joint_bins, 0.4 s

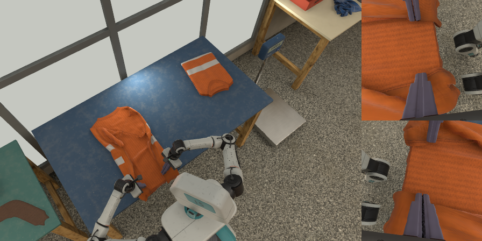R joints 62 39 -65 114 -97 80 -22, 400 -46 24, -1 44 -90, 100 2 0, 2. L joints 59 48 -61 117 -94 80 -27, 401 102 23, 1 -43 -90, -100 -1 0, 0. Torso joints 273. Base. Camera -91 250 1684, 38 -32 -87, -60 -80 3

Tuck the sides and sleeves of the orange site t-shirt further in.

128 128 128 128 128 128 128 47 135 123 127 126 129 138 134 22 128 128 128 128
